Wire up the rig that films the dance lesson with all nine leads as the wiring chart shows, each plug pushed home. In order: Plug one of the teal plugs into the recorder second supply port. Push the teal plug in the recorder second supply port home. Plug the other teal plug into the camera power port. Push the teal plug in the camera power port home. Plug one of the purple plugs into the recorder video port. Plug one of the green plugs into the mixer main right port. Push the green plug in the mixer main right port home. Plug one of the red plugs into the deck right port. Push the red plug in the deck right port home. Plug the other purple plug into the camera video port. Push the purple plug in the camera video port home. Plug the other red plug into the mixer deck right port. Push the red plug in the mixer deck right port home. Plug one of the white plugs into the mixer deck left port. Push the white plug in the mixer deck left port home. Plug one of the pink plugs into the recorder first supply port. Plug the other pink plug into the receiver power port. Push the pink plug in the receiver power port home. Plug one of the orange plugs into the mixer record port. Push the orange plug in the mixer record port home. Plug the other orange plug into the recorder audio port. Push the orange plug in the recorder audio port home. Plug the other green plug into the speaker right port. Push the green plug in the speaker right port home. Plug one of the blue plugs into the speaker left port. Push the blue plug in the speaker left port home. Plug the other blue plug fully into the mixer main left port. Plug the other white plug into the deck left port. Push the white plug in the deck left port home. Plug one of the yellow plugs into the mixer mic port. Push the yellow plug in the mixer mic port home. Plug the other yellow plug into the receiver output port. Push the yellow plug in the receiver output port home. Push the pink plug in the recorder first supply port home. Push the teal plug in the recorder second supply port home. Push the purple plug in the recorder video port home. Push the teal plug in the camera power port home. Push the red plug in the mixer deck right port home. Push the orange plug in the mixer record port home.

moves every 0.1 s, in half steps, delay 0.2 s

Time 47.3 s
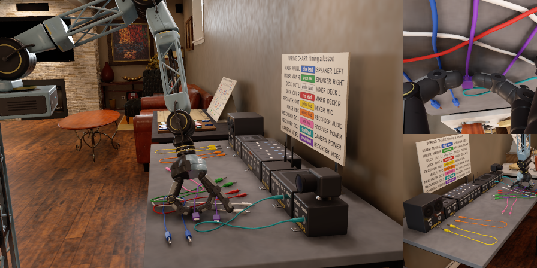C512 R493614513515590459599487508012t500478660i530603672m500513661r470597676e456449587

R500478500t500516491i500493503m500478487r500496502
R500486500t500513493i500495502m500483491r500496502
Ri500495502r500496501
Ri500497501r500499500
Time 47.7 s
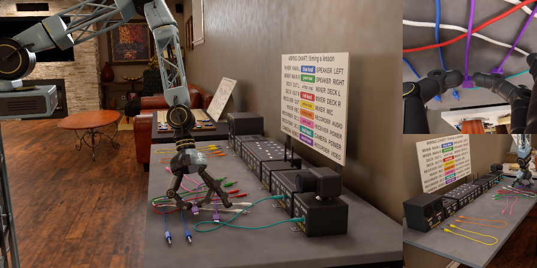C512 R493609513514590459599488508012t500478660i530595676m500513661r470594677e454445588

hold
R500496500i500501499m500483490r500502499
R500484500
R500470497
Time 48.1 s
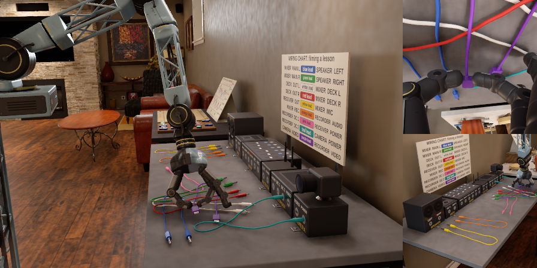C512 R493609513514590459599488508012t500478660i530592677m500513661r470593677e454445588

R501458488
R506456475
R511468454
R514482439
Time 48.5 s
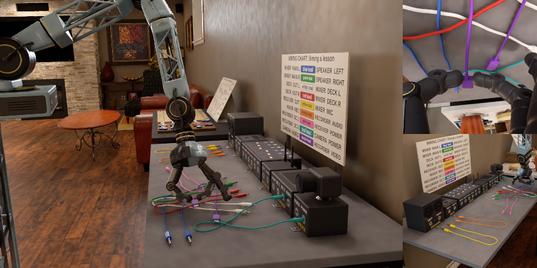C512 R494601510514590459599488508012t500478660i530593676m500513661r470593677e451439586

R514490432
R516490433500498500500
R514490434500494500500
R516492433500490500500t500514492i500501500m500481489r500501500
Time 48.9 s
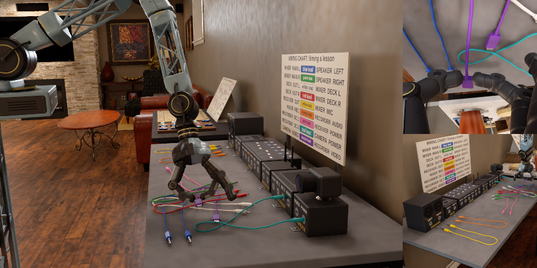C512 R497598497514590459599488508012t500478660i530593676m500513661r470593677e452437574

R514494432501484498500t500515491m500478487
R514496432501480498500t500517489m500476484
R514496432501476498500t500519488m500473482
R516498433500472497500t500521486m500471479
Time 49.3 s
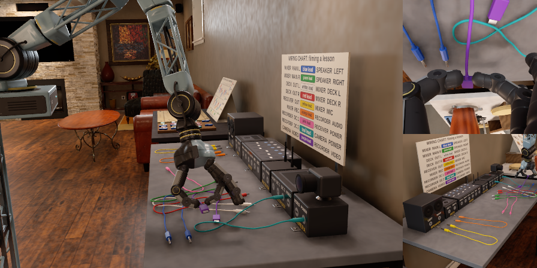C512 R500597483518590461598488518012t500478660i530595676m500513661r470594677e451435557

R514498434500468500500t500523485m500468477
R514498434500466500500
R516498438501468498500
R516500443501468498500m500469477
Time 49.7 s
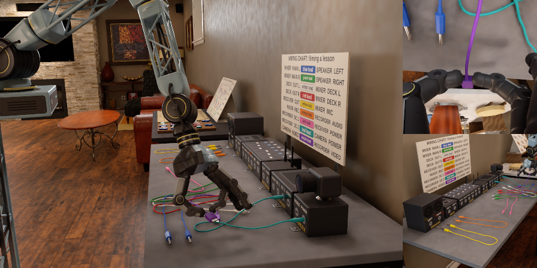C512 R504597469526590465591489540011t500478661i530595676m500513661r470594677e447434536

R526502470501468498500
R539506508501468498500
R548510543501464498500
R548510561501462498500
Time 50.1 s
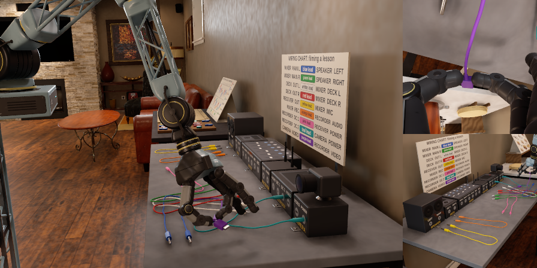C512 R509597463534590473579488560011t500478661i530594676m500512661r470594677e440435517

R540508562503458500500
R533506557503456500500
R532506552501454498500
R534506553501454498500
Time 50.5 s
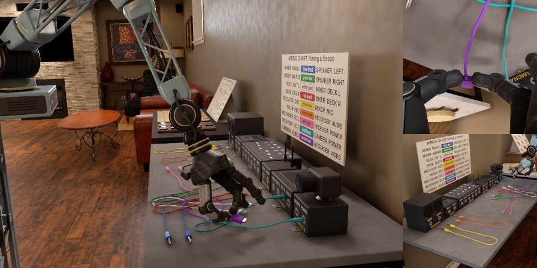C512 R519599475540590484558488580011t500478661i530594676m500512661r470594677e437437509

R534506553503454500500
R532504552503454500500
R530506551503454500500t500524482m500471479
R533506555504454498500t500525481m500473482e445578393
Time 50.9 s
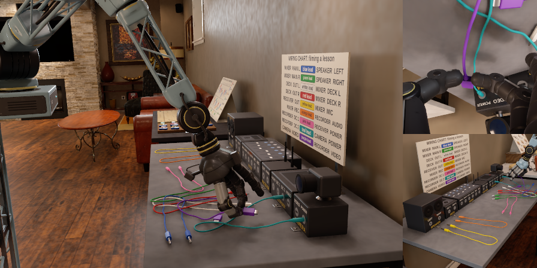C512 R526600486543590499528488595010t500477662i530594676m500510659r470594677e430443493

R535508554504458498500t500520487m500481490
R536512552503462500500t500519488
R540518555503470500500m500480489
R536524550503480500500t500520487m500479487
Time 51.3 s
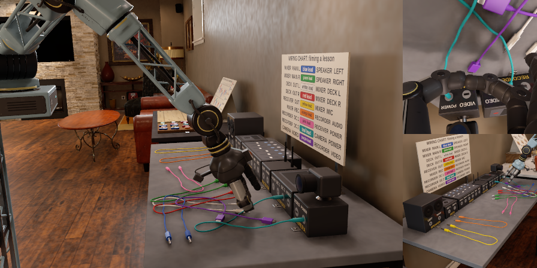C512 R533601498542590513498487599000t500484658i530594676m500502654r470594677e423458477

R531520543503488500500m500478486
R518514530500494500500
Rt500519487i500497501m500480487r500497501
Rt500516489i500491503m500485490r500493503
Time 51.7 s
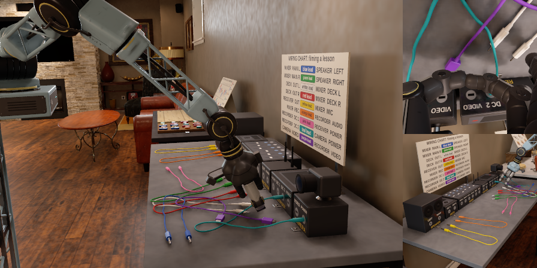C512 R540605507540590518487486598000t500484659i530594676m500502655r470594677e426468477

Rt500512491m500490494r500491503
R500498497500508500500t500509493i500497502m500493496r500496502
R500496490498522499500t500500497i500513495m500505501r500514494
R500492483498536499500t500489499i500524488m500520504r500525488
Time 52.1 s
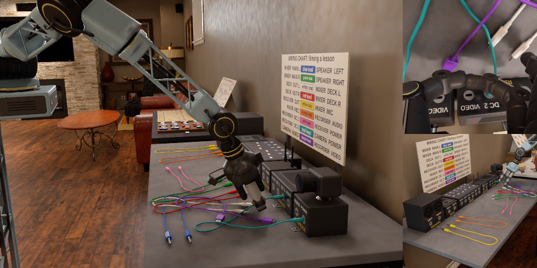C512 R540606507540590517489486598000t500484659i530587679m500502655r470587679e427466478

R501490481497540500500t500485499i500531481m500526505r500533479
R500490483497534500500
R500494490497518500500i500517488m500511502r500515488
Rt500497500i500507494
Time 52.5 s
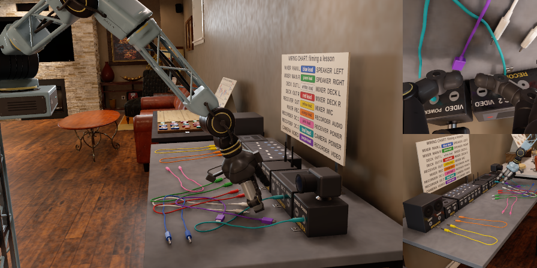C512 R540604503543590506514487598028t500473658i530617663m500524660r470618662e435454493

Ri500504497
R502500501500500500500t500501500m500499500
hold
hold
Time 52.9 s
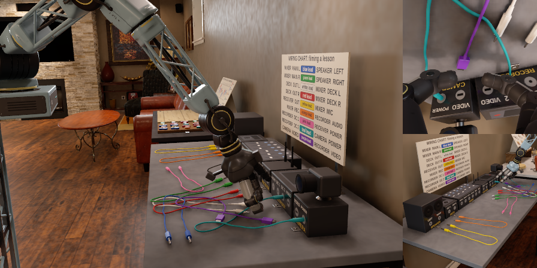C512 R540604502543590504517488598035t500470658i530625657m500528660r470625657e436452495

R500522497
R499542494t500501500m500499500
R499548494
R500538497500498500500
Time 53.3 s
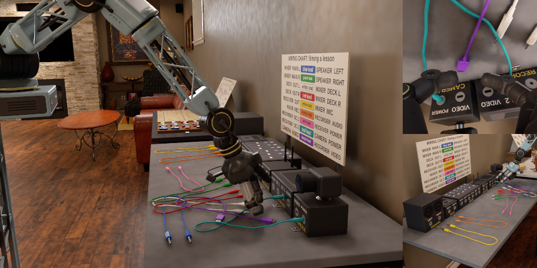C512 R540608502543590504517488598033t500471658i530625657m500527660r470625657e437456495

R499530502
R500524500
R502512501
Rt500500501
